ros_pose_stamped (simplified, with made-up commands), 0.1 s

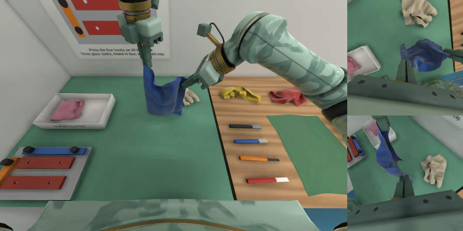R 485 -44 1028, 26 59 -76, 91 -42 -1, 2. L 523 85 1078, 0 0 -100, -59 -81 0, 2. Base. Head 0 55. Camera 168 0 1290, 57 0 -82, 0 -100 0
right_pose: {position: {x: 0.4847, y: -0.0440, z: 1.0281}, orientation: {x: -0.791, y: -0.507, z: -0.287, w: 0.187}}
right_gripper: {position: 0.0018}
left_pose: {position: {x: 0.5231, y: 0.0851, z: 1.0784}, orientation: {x: 0.951, y: -0.308, z: 0.000, w: 0.001}}
left_gripper: {position: 0.0019}
base: {forward: 0.0000, left: 0.0000, turn_left: 0.000}
head: {pan: -0.001, tilt: 0.960}

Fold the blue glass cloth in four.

right_pose: {position: {x: 0.4820, y: -0.0488, z: 1.0341}, orientation: {x: -0.791, y: -0.519, z: -0.268, w: 0.180}}
right_gripper: {position: 0.0029}
left_pose: {position: {x: 0.5228, y: 0.0875, z: 1.0789}, orientation: {x: 0.973, y: -0.230, z: -0.001, w: -0.001}}
left_gripper: {position: 0.0057}
base: {forward: 0.0002, left: 0.0000, turn_left: 0.000}
head: {pan: -0.004, tilt: 0.961}
